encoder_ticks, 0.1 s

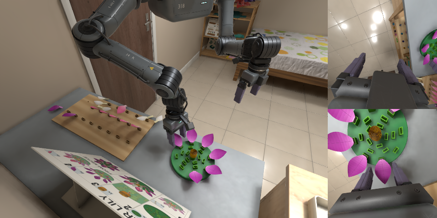R joints 54 57 -80 95 -63 -23 -71, 459 -326 866, 13 3 -99, 20 -98 0, 56. L joints 24 -13 -26 88 0 -115 28, 500 -3 990, 0 0 -100, 0 -100 0, 94. Torso joints 517. Base. Camera 800 -583 1421, -64 37 -67, 51 86 -2
2667,2691,1142,3134,1327,1784,1244,56,2327,1904,1755,3048,2048,737,2372,94,517,0,0,2048

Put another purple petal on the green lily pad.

2691,2715,1159,3183,1277,1793,1282,56,2327,1904,1755,3048,2048,737,2372,94,517,0,0,2048
